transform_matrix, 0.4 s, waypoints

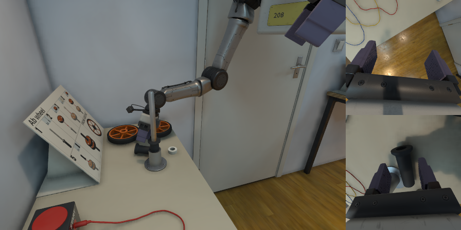R 565 -312 73, 42 4 -91, -68 -64 -34, 54. L 497 173 471, 27 -40 -88, -87 -50 -4, 94. Base. Camera 879 304 475, -56 -72 -40, -79 61 -1
right matrix: 0.598 -0.683 0.419 0.565 -0.764 -0.644 0.041 -0.312 0.242 -0.345 -0.907 0.073; gripper: 0.054
left matrix: 0.421 -0.866 0.271 0.497 -0.768 -0.499 -0.401 0.173 0.482 -0.039 -0.875 0.471; gripper: 0.094
base: 0.000 0.000 0.000

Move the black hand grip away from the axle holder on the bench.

right matrix: 0.595 -0.688 0.415 0.576 -0.767 -0.641 0.038 -0.301 0.240 -0.341 -0.909 0.031
left matrix: 0.420 -0.866 0.271 0.497 -0.768 -0.499 -0.401 0.173 0.483 -0.039 -0.875 0.472
